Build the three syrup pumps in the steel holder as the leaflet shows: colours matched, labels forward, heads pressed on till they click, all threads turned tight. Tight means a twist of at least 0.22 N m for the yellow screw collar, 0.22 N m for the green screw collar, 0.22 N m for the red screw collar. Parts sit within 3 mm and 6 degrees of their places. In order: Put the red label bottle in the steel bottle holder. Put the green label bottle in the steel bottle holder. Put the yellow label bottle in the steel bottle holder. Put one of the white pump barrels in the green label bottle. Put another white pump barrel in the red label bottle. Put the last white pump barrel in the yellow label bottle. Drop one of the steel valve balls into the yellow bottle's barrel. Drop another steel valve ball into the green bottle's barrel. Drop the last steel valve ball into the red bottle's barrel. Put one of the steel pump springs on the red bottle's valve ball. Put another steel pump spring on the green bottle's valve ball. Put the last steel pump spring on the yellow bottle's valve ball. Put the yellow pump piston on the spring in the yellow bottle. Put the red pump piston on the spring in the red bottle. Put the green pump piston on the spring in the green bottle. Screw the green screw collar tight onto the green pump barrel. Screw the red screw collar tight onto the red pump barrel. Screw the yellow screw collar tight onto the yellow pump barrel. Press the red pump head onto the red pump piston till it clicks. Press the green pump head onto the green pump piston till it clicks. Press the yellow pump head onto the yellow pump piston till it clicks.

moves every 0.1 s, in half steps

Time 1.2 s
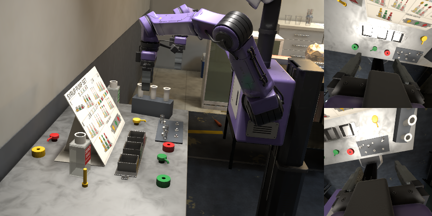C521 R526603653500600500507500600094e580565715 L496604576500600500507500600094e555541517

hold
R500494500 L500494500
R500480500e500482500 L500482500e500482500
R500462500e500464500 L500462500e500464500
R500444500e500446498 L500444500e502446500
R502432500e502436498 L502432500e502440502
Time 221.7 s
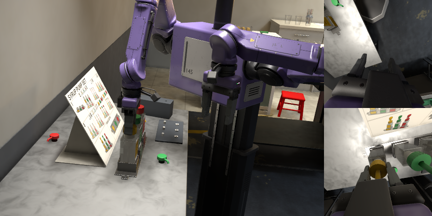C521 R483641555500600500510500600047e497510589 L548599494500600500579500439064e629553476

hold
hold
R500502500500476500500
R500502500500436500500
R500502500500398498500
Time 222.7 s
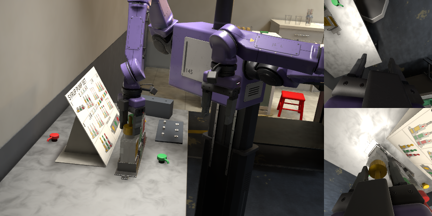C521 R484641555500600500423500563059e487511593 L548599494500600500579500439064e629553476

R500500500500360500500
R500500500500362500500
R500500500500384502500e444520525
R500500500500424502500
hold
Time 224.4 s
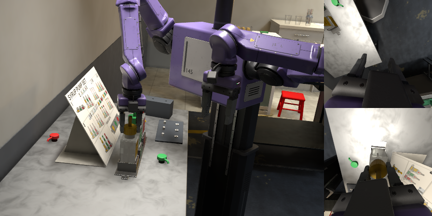C521 R483641555500600500402499478047e474514598 L548599494500600500579500439064e629553476

hold
hold
hold
R500502500500524498500
R500502500500568498500
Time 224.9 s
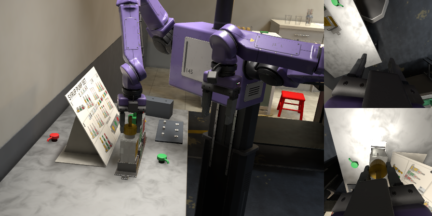C521 R483641555500600500401499483047e475514598 L548599494500600500579500439064e629553476

R500502500500610498500
R500502500500636500500
R500502500500646500500
R500502500500650500500
R498502500498644500500
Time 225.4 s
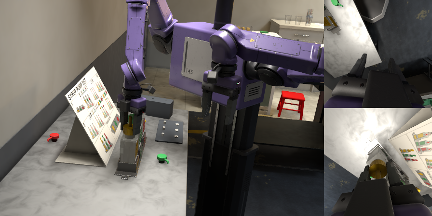C521 R484641555500600500425500566047e486511593 L548599494500600500579500439064e629553476

R498502500498632500500
R498502500498614500500
R498502500498594500500
R498502498498568500500
R498502498498540500500
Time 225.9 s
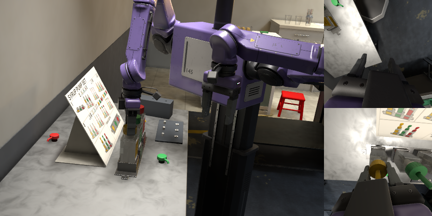C521 R484641556500600500484500599047e494510589 L548599494500600500579500439064e629553476

hold
hold
hold
hold
R498502500498500502512
hold
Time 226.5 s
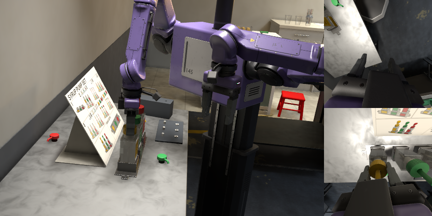C521 R484641555500600500489500599051e495510589 L548599494500600500579500439064e629553476

hold
R500500500500498500500
R500500500500474500500
R500498500500430500500
R500498500500388500500
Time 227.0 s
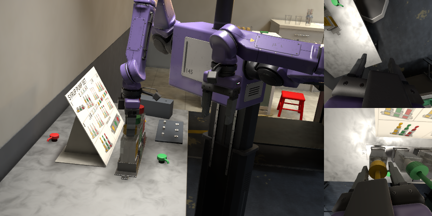C521 R483642555500600500484500599059e494510589 L548599494500600500579500439064e629553476

R500498500500360500500
R500500500500350500500
R500500500500346500500e436512527
R500500500502346500500
R500500500500346500500
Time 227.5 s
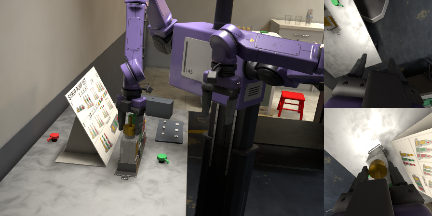C521 R484641555500600500407500537059e483512594 L548599494500600500579500439064e629553476

R500500500500346500500
R500500500500346500500e425528536
R500500500500346502500
R500500500500346502500
R500500500500346500500e425546540
